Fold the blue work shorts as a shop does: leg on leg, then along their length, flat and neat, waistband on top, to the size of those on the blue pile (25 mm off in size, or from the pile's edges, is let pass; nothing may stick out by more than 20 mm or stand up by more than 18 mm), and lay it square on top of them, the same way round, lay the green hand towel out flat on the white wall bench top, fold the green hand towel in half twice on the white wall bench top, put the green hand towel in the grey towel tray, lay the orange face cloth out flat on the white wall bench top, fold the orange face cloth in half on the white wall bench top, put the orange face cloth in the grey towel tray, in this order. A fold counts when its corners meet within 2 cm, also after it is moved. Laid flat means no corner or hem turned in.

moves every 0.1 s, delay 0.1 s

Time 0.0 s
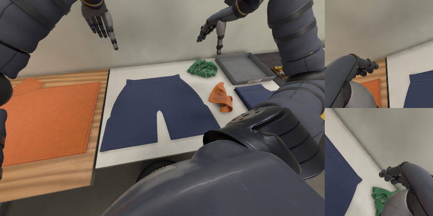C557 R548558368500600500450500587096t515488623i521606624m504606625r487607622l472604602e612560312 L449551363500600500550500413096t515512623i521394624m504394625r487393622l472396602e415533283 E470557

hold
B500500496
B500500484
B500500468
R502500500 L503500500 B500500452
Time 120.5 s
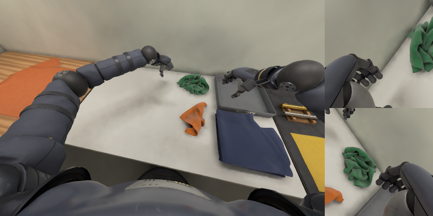C554 R577584336504598521477481595060t514509624i521584625m504585625r487585621l472587609e636565247 L508606396504597524443522421050t515486624i521420625m504420625r487420621l473418610e427565321 E506554

R504500498 L507503502
R499499500500500500500 L499500501500500499500
hold
hold
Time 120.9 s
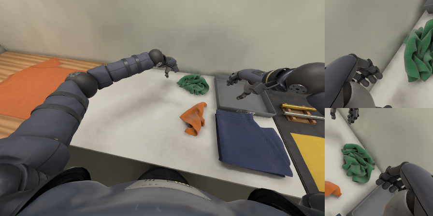C554 R579584335504598521476481595060t514509624i521584625m504585625r487585621l472587609e636564246 L512607397505597525441523422050t515486624i521420625m504420625r487420621l473418610e429565321 E506554

hold
R501501500 L501500499
L501500500
hold
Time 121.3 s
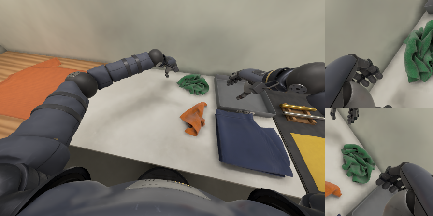C554 R579584336504598521476481595060t514509624i521584625m504585625r487585621l472587609e636564246 L513607397505597525441523422050t515486624i521420625m504420625r487420621l473418610e429566321 E506554

hold
hold
L507505509501497499500t500497500i500502500m500501500r500501500l500501500
L514511518501493498500t500492500i500504500m500502500r500502500l500502500
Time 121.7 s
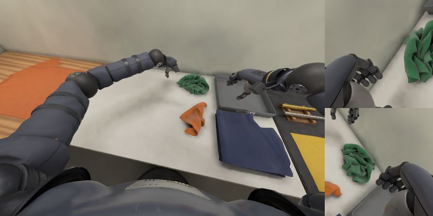C554 R579584336504598521476481595060t514509624i521584625m504585625r487585621l472587609e636564246 L514608399505596526443524422050t515486624i521421625m504420625r487420621l473418610e431566322 E506554

L517515521501491497500t500496500i500502500m500501500
L517514521501491497500t501490499i500506500m500504500r500502500l500503500
L516514521501491497500t500502500i500501500m500502500
L516515520502490497500t500501500i500502500m500503500r500503500
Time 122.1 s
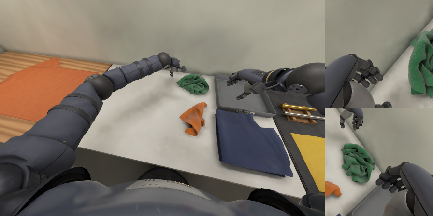C554 R579585335504598520476481595060t514509624i521584625m504585625r487585621l472587609e636564246 L521614408506596527455527415037t516477624i521426625m504424625r487423621l473421610e446569322 E506554

L516517518502488496500l500502500
L515518515502487496500m500501500
L513522510502490497500m500501500
L510525505501494498500
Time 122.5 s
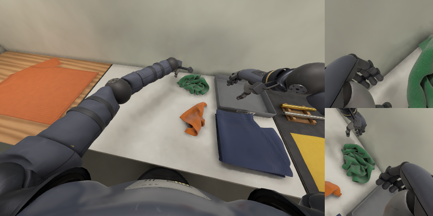C554 R579585335504598520476481595060t514509624i521584625m504585625r487585621l472587609e636564246 L527622414506595530470530409040t515481624i521426625m504425625r487425621l473423610e463572319 E506554

L507527502
L505527501
L503518500
hold
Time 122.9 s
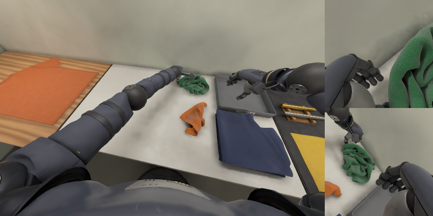C554 R579585335504598520476481595060t514509624i521584625m504585625r487585621l472587609e636564246 L530633415506595530473531409040t515481624i521426625m504426625r487425621l473423610e476574314 E506554

hold
hold
hold
hold
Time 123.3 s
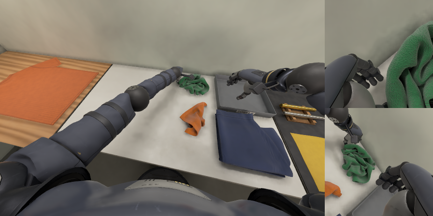C554 R579584335504598520476481595060t514509624i521584625m504585625r487585621l472587609e636564246 L530633415506595530473531409040t515481624i521426625m504426625r487425621l473423610e476574314 E506554

hold
hold
hold
L499500501
L499501501
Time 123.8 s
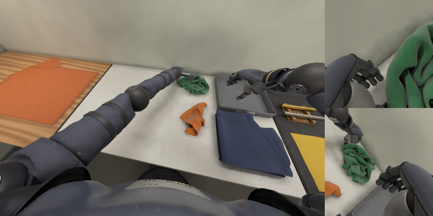C554 R579585335504598520476481595060t514509624i521584625m504585625r487585621l472587609e636564246 L530633415506595530473531409040t515481624i521426625m504426625r487425621l473423610e477574314 E506554

L501501500
L500501500
hold
L500501500
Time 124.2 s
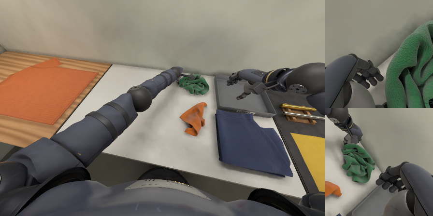C554 R579585336504598520476481595060t514509624i521584625m504585625r487585621l472587609e636564246 L530633415506595530473531409040t515481624i521426625m504426625r487425621l473423610e478574313 E506554

L500501500
L500501500
L499501500
hold
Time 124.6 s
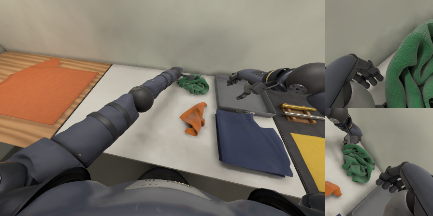C554 R579585336504598520476481595060t514509624i521584625m504585625r487585621l472587609e636564246 L530633415506595530473531409040t515481624i521426625m504426625r487425621l473423610e480573312 E506554

hold
L500501500
hold
hold
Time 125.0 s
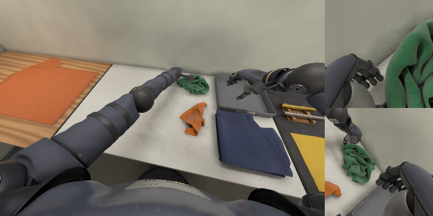C554 R579585336504598521476481595060t514509624i521584625m504585625r487585621l472587609e636564246 L530634415506595530473531409040t515480624i521426625m504426625r487425621l473423610e481573312 E506554

L500501500
L500503499
L500503499t500501501
hold
R500500500 Lt500502501
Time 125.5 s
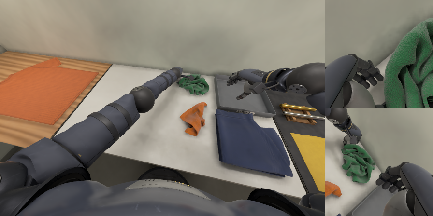C554 R579584336504598521476481595060t514509624i521584625m504585625r487585621l472587609e636564246 L530634415506595530473531409038t515479624i521426625m504426625r487425621l473423610e481573312 E506554

hold
Lt500503500
L498503500
hold
L498503500t500504500
hold
